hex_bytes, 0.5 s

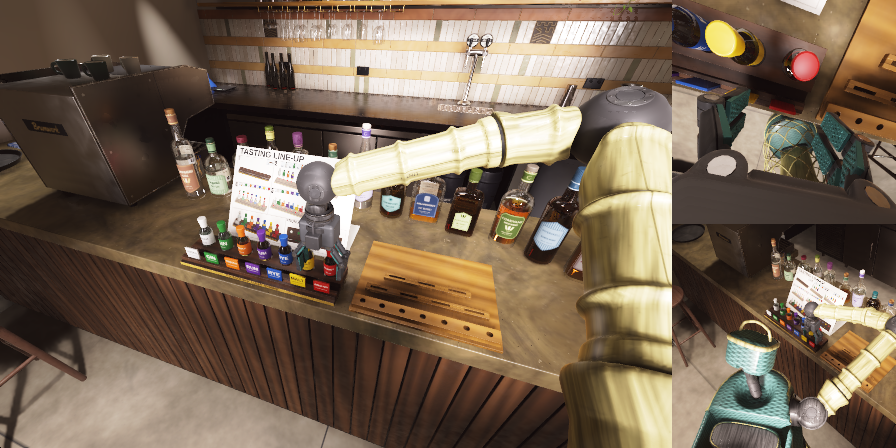R -35 506 516, 0 100 0, 95 0 -32, 90. Base. Head -16 36. Camera 617, 0 59 81, 100 0 0

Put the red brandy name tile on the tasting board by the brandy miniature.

5B780B514800800800329800800800800800
